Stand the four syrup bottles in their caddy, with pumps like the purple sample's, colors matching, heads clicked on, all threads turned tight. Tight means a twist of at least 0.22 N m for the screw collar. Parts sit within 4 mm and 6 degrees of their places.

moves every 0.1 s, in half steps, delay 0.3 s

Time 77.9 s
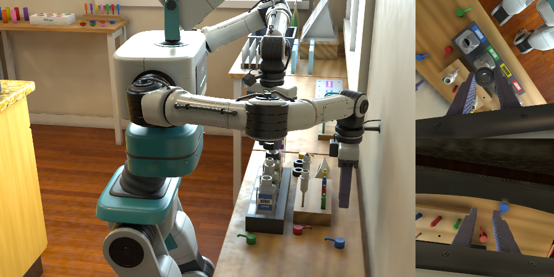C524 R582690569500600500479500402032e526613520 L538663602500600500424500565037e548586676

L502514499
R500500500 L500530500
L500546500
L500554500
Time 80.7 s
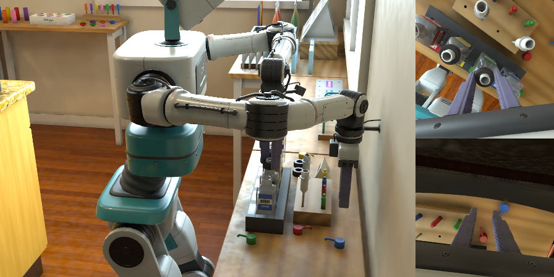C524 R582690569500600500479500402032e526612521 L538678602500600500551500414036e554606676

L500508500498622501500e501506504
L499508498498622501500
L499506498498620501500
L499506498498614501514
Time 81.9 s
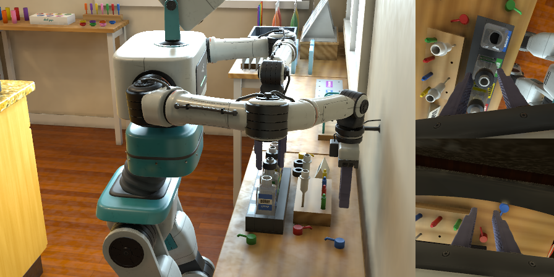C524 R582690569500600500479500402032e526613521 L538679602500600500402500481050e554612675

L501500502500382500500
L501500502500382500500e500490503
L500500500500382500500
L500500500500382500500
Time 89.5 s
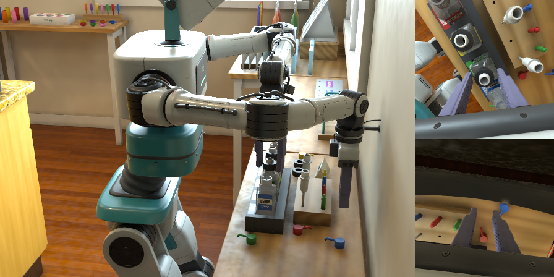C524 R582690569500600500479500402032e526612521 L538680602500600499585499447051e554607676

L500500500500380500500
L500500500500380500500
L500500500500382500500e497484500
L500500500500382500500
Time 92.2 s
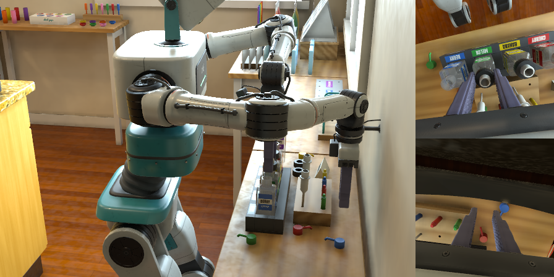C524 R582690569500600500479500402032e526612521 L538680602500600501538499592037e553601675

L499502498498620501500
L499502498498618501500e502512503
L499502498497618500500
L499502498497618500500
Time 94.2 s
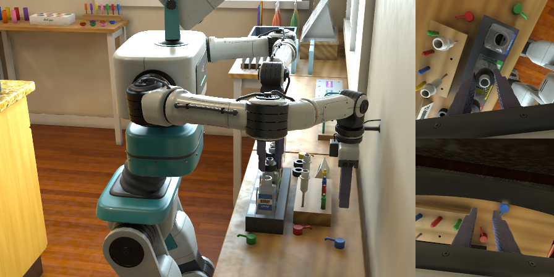C524 R583690569500600500479500402032e526612521 L538680602500600500405500469037e554612676

L500498500
hold
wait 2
L500496500
L500478500
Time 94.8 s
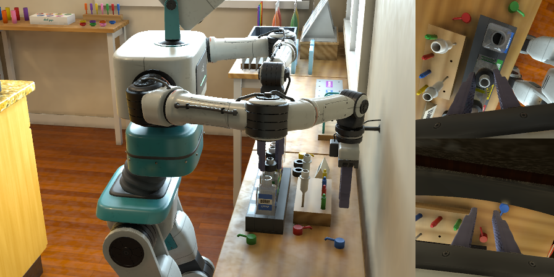C524 R583690569500600500479500402032e526612521 L538680602500600500403500475037e554612676

L501458502500498500489
L515438506500484500500
L531432514500464500500
L558458527500434500500e497470532
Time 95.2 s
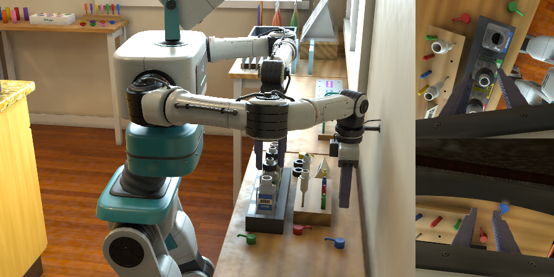C524 R583690569500600500479500402032e526612521 L538679602500600500403500477051e554611676

L581496537501408502500e499488541
L591524541501396502500e501508544
L589538541500398500500e502516539
L569534531500420497500e501512527
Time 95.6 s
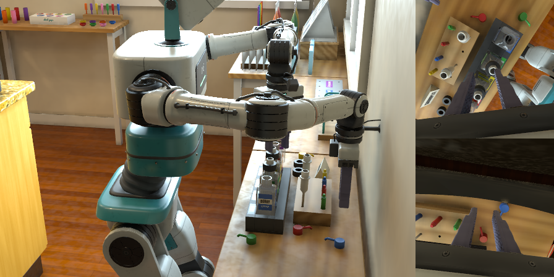C524 R582690569500600500479500402032e526612521 L543666604500600499409500458040e554604680

L546522521500446497500e499506516
L523512510502474499500
L507504502500492500500
L500500500
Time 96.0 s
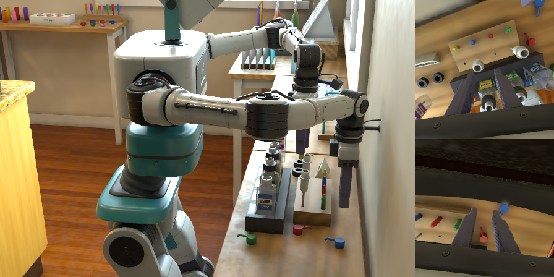C524 R583690569500600500479500402032e526612521 L562672613499600500462499407040e554607688

hold
hold
hold
L499500498
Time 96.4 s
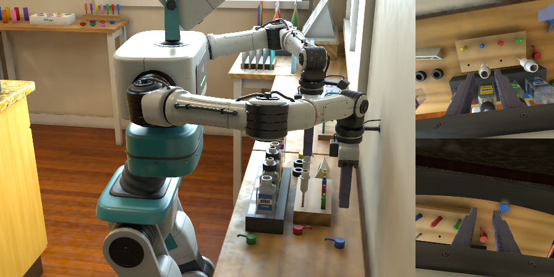C524 R582690569500600500479500402032e526613521 L566674615500600500480500402040e554607689

hold
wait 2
L498514501
L498528501
L500530500
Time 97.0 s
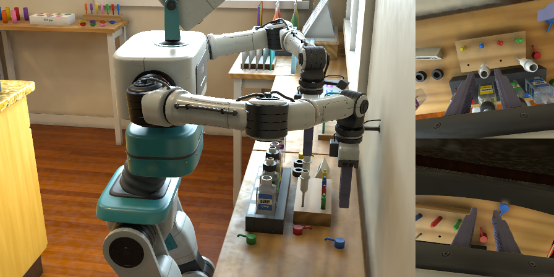C524 R582690569500600500479500402032e526613521 L566674615500600500479500402040e554607689

L502520499
L500510500
L500504500
hold
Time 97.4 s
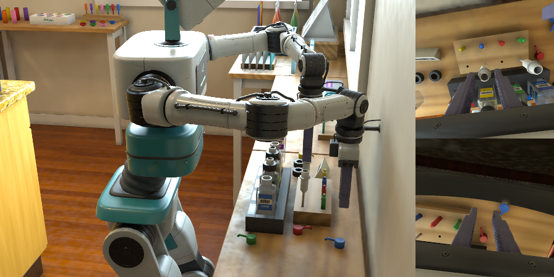C524 R583690569500600500479500402032e526613521 L566678615500600500479500402040e554609689

L500500500500500500474
hold
hold
hold
hold
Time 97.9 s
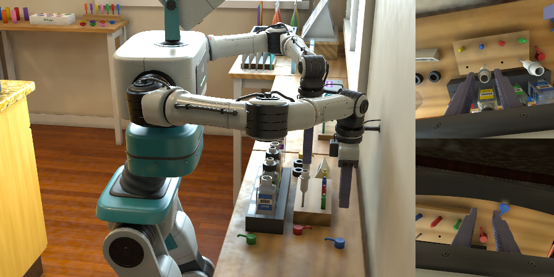C524 R582690569500600500479500402032e526613521 L566680615500600500479500402040e554610689

hold
hold
L500500500500500500493
L500500500500500500504
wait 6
L500482500
R500500503 L500460500
R492500516 L498430501
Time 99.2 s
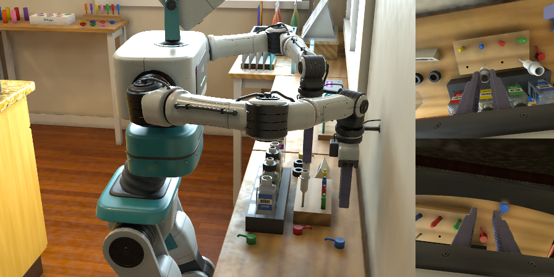C524 R582690569500600500479500402032e526613521 L566680615500600500479500402019e554610689

R483500533 L494406509e492452506
R471498557 L481402527e487444522
R462498572e514490525 L464410545
R466500564e514492525 L451420562
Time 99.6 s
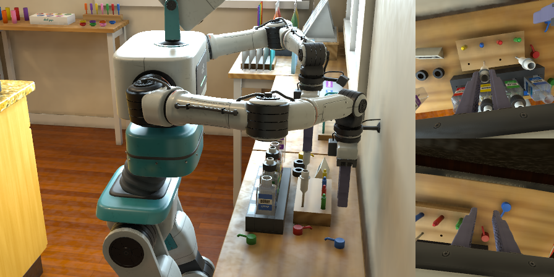C524 R581690572500600500479500402032e526613521 L566668615500600500479500402019e554606689

R477500543e509494518 L443430573
R489502521 L441446577
L444462572
L458480554
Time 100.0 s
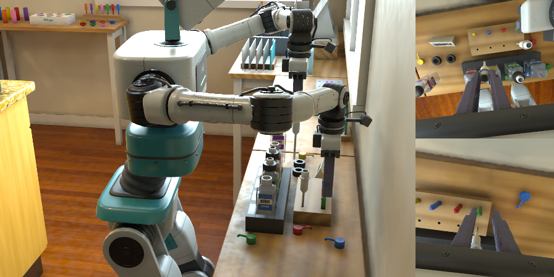C524 R574690585501600500479500402032e529611525 L558649626501600499479499402019e550596698

R500500500 L474498535
L488504517
hold
hold
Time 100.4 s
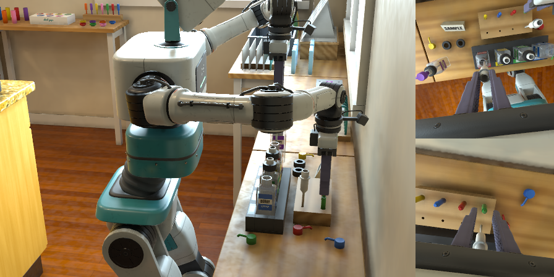C524 R573690587500600500479500402032e529611527 L548642639501600499479499402019e544593712

hold
R500510500 L499516498
R500522500 L499534498
R501532502 L502558499e506522505
R500536503 L503576498e508528507
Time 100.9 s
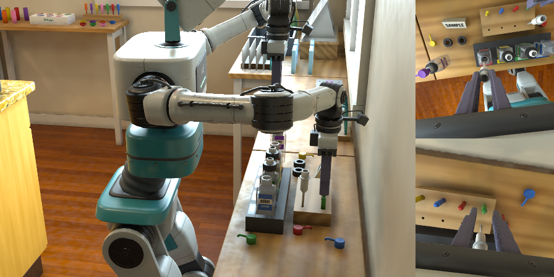C524 R573690587500600500479500402032e529611527 L546643641500600500479500402019e544594714

R500528500 L502582499
R500516500500500500476 L500576500
R500506500 L500564500
L500552500
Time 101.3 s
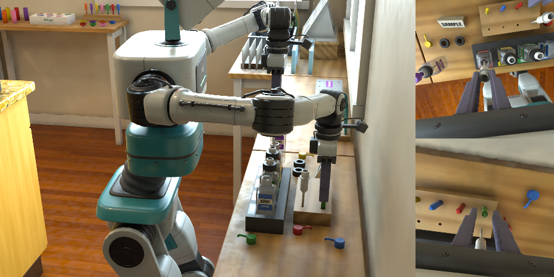C524 R573696587500600500479500402032e530613527 L546654640500600500479500402019e545598714

L500546500
L498544501
L500534500
L500518500
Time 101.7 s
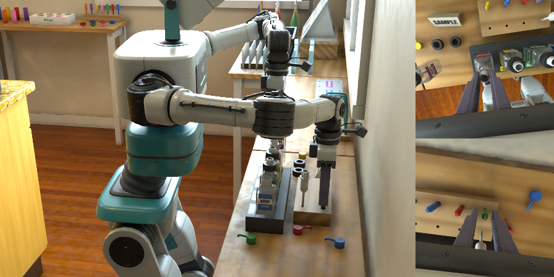C524 R573698587500600500479500402017e530614528 L546669640500600500479500402019e546606715

R500500500500500500496
L500502500500500500500
hold
hold
